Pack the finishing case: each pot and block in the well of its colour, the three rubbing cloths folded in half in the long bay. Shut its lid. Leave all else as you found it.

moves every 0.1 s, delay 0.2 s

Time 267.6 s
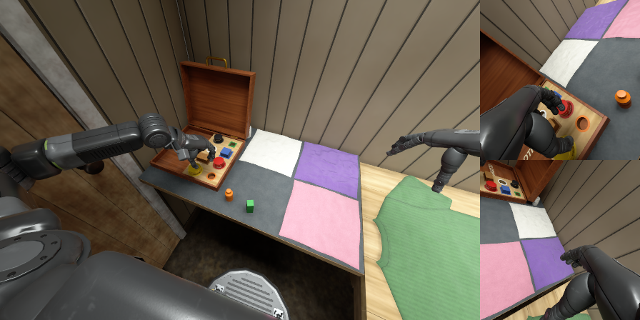C548 R606583316500600500471500596096t515488623i521606624m504606625r487607622l472604602e635562224 L466620352499600500425500434044t515483624i524424625m506423625r490460565l478461559e381566298 E518548

L527499479499512500500i500499500
L527499480499512500500t500502500i500499500e512505514
L527499480500513500500
L527499480500513500500
L527500480500512500500
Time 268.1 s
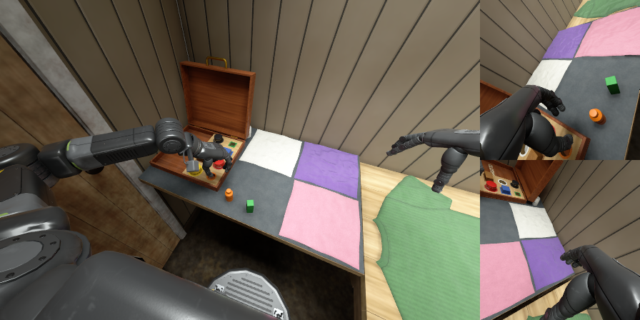C548 R606583316500600500471500596096t515488623i521606624m504606625r487607622l472604602e635562224 L481620342500600500411500454041t515481624i524425625m506425625r490460566l479461560e386570304 E518548

L527499480500512499500
L526499480500512499500
L526500480500513500500
L526501480500513500500
L525506481499512500500
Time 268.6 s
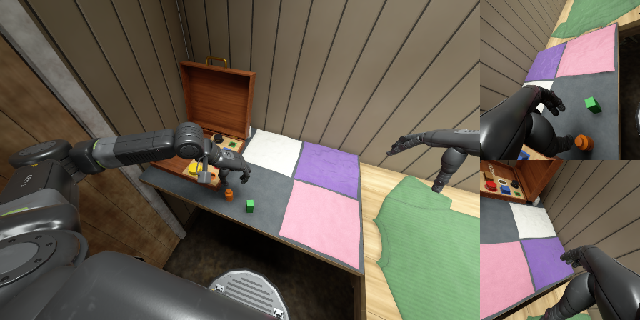C548 R606583316500600500471500596096t515488623i521606624m504606625r487607622l472604602e635562224 L496620331500600500403500476042t515482624i524425625m506425625r490460566l479461560e396575312 E518548

L522513484499510500500
L515521488500507500500
L507528493
L501530497500501499500
L499529499
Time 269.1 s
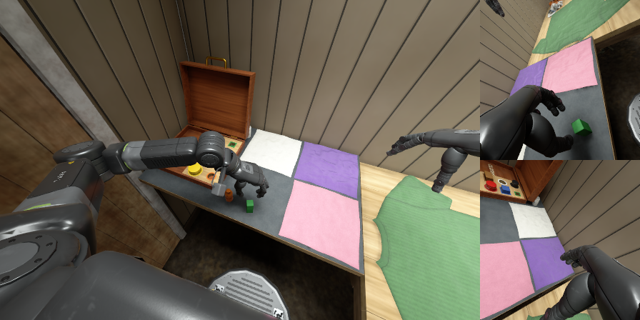C548 R606583316500600500471500596096t515488623i521606624m504606625r487607622l472604602e635562224 L508626322499600500400499495042t515482624i524425625m506425625r490460566l479461560e406581318 E518548

L499522500
L499514500
L499507500
hold
hold
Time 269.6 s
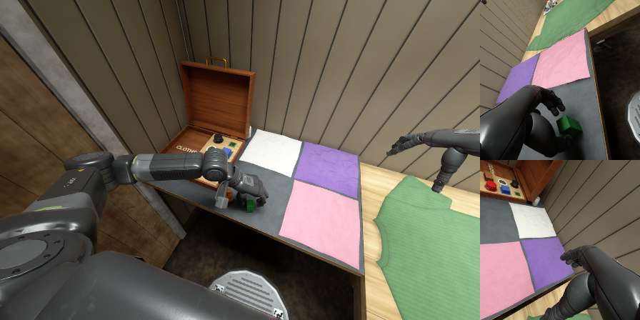C548 R606583316500600500471500596096t515488623i521606624m504606625r487607622l472604602e635562224 L508639321500600500400500496042t515482624i524425625m506425625r490460566l479461560e407587315 E518548

hold
hold
hold
L498498500
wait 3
Lt500496500i500503500m500504500
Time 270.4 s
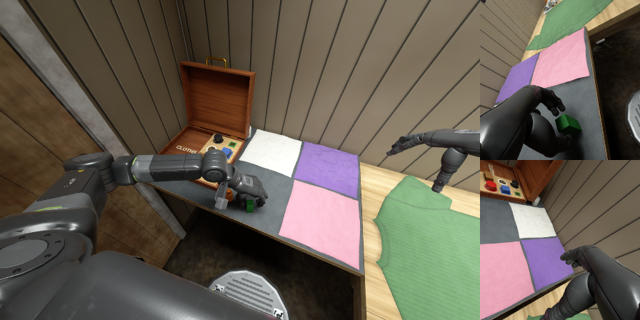C548 R606583316500600500471500596096t515488623i521606624m504606625r487607622l472604602e635562224 L508640322500600500400500496042t515482624i524425625m506425625r490460566l479461560e407587315 E518548

Lt500495500i500505500m500505500
Lt500495500m500505500
Lt500495500i500504500m500505500
Lt500496500i500504500m500505500
Lt500495500i500504500m500505500
Lt500495500i500504500m500505500
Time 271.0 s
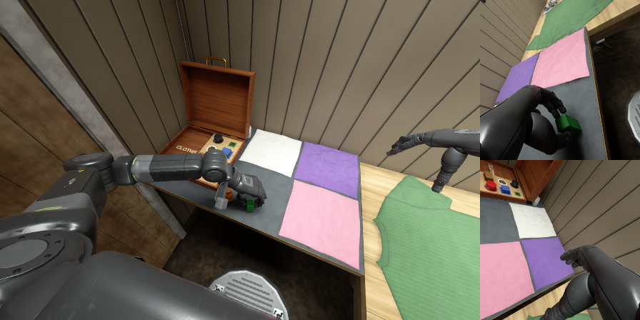C548 R606583316500600500471500596096t515488623i521606624m504606625r487607622l472604602e635562224 L508640322500600500400500496029t515476625i524430625m506432625r490460566l479461560e407587315 E518548

Lt500495500i500504500m500505500
Lt500500499i500505500m501500500
Lt500501499i500505500m500499499
Lt500493498i500501499m500504498r500500499
Lt501484497i499503499m499507498r500500497l500500498
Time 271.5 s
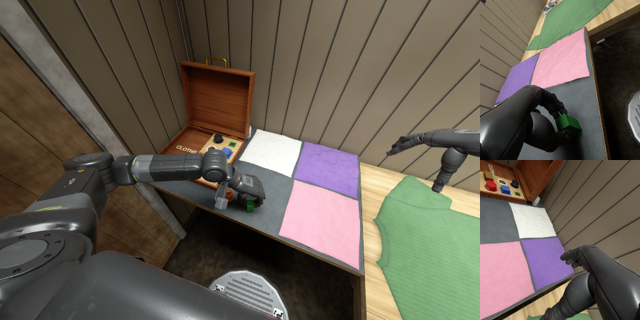C548 R606583316500600500471500596096t515488623i521606624m504606625r487607622l472604602e635562224 L508640322500600500400500496022t515473625i524436626m507436626r490460566l479461560e407587315 E518548

Lt502479495i499506498m499509498
Lm499509497r500500497l501500497
Lt501483495i499509497m500510496r500500497
Ll501500497
Lr500500497
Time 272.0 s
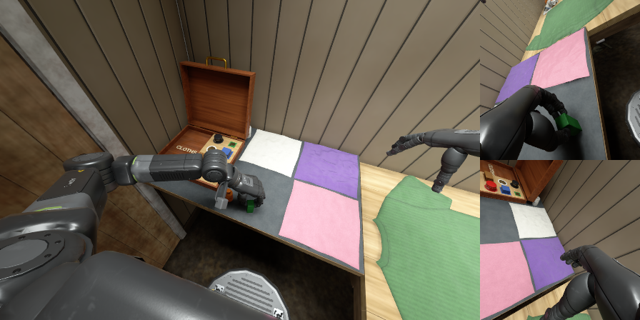C548 R606583316500600500471500596096t515488623i521606624m504606625r487607622l472604602e635562224 L508640322500600500400500496019t515470624i524436626m506436626r490460563l479461557e407587315 E518548

hold
Li498508498r499500497l500500498
L500498499
L500493499e500494503
L500485500r500499498l500499498
L499476500
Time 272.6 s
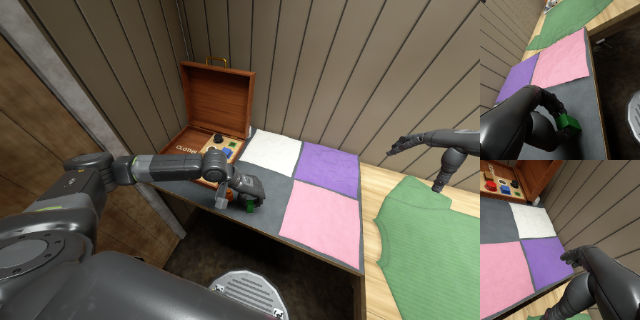C548 R606583316500600500471500596096t515488623i521606624m504606625r487607622l472604602e635562224 L508640321500600500400500496019t515470624i523436625m507437625r490460559l479461553e407587315 E518548

L499469500
L499466501
L498467505500498500500r500498499l500499499
L496471513500495500500
L494478521500492500500
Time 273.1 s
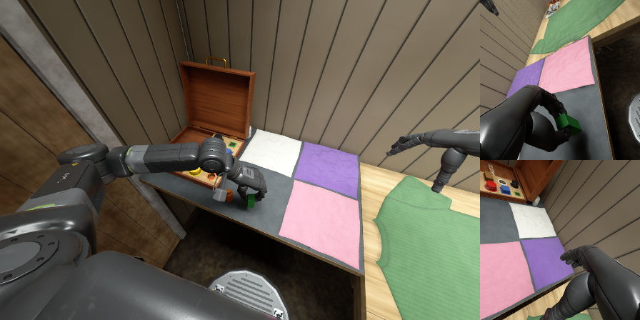C548 R606583316500600500471500596096t515488623i521606624m504606625r487607622l472604602e635562224 L508627322500600500400500496019t515470624i523436625m507437625r490459557l479460551e407581318 E518548

L493488528500489500500
L492495531500487500500
L491499532500487500500
L492499533500487500500
L492499533500487500500
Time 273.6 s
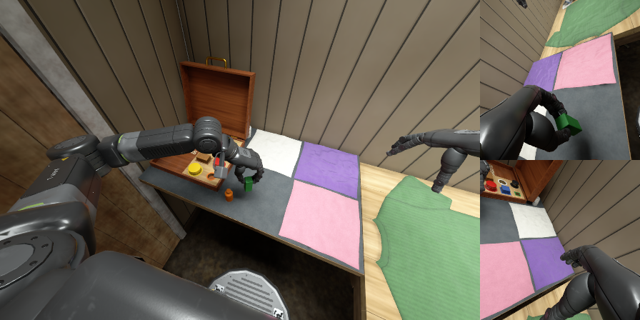C548 R606583316500600500471500596096t515488623i521606624m504606625r487607622l472604602e635562224 L506618332500600500402500483019t515470624i523436625m507437625r490458556l478459551e405577318 E518548

L492499532500487500500
L492499532501487500500
L492499532501487500500
L492499532500487500500e504496504
L492499533500487500500
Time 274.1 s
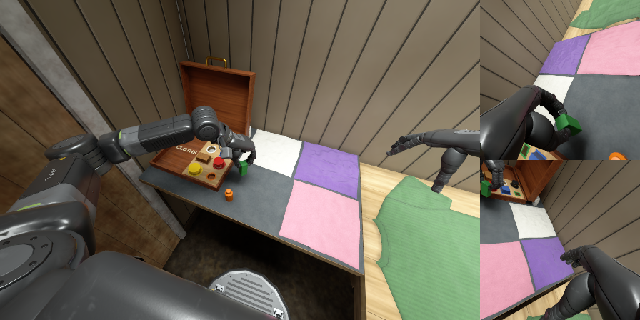C548 R606583316500600500471500596096t515488623i521606624m504606625r487607622l472604602e635562223 L502618351500600499410500457019t515470624i523436625m507437625r490458556l478459551e405576319 E518548

L492498532501487500500
L492499532501487500500
L492499532501487500500
L492499532500487500500
L492498532500487500500
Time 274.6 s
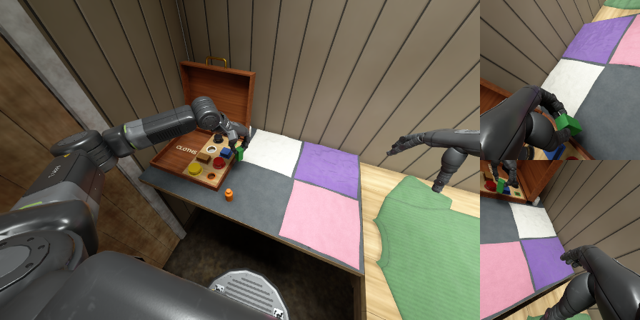C548 R606583315500600500471500596096t515488623i521606624m504606625r487607622l472604602e635562223 L498618369500600499423500437019t515470624i523436625m507437625r490458556l478459551e408575320 E518548

L491498533501487500500
L492499532501487500500
L492499532500487500500t501484495i500508497m499511495r499499500
L492499532500487500500
L492501531501487500500
